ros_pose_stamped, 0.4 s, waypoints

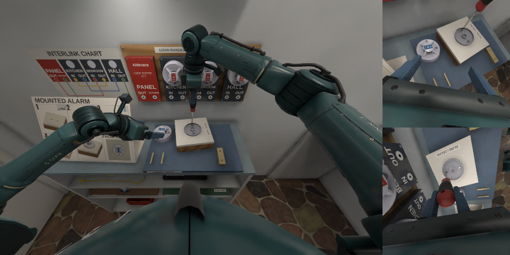R 569 -11 1069, 16 2 -99, -99 0 -16, 32. L 463 155 994, 56 -42 -71, -59 -81 2, 105. Base. Head -1 45. Camera 111 -1 1354, 71 -1 -71, -1 -100 0
right_pose: {position: {x: 0.5694, y: -0.0112, z: 1.0686}, orientation: {x: -0.704, y: 0.705, z: -0.051, w: 0.066}}
right_gripper: {position: 0.0325}
left_pose: {position: {x: 0.4632, y: 0.1554, z: 0.9937}, orientation: {x: 0.880, y: -0.283, z: 0.360, w: 0.125}}
left_gripper: {position: 0.1049}
base: {forward: 0.0000, left: 0.0000, turn_left: 0.000}
head: {pan: -0.009, tilt: 0.785}

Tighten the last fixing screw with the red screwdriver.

right_pose: {position: {x: 0.5677, y: -0.0121, z: 1.0687}, orientation: {x: -0.949, y: 0.304, z: -0.077, w: 0.036}}
right_gripper: {position: 0.0000}
left_pose: {position: {x: 0.4631, y: 0.1553, z: 0.9938}, orientation: {x: 0.880, y: -0.283, z: 0.360, w: 0.125}}
base: {forward: -0.0001, left: -0.0001, turn_left: 0.000}
